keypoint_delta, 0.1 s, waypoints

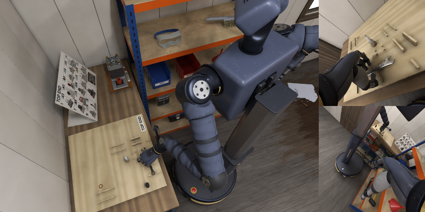R 693 893 793, 0 100 0, -88 0 -47, 96, tips 15 -12 123, 21 106 124, 4 106 125, -13 107 122, -28 104 102. L -105 1117 376, -2 100 -1, 92 2 38, 16, tips 17 -25 107, 17 -68 107, 6 -44 74, -10 -41 66, -22 -39 60. Base. Camera 1135, -3 83 55, 100 4 0

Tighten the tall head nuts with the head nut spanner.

R500500500500500500501500500t500500500i500500500m500500500r500500500 L500503500504500502496500498t500500500i499500500m500500500r500500500l500500500 B500500500
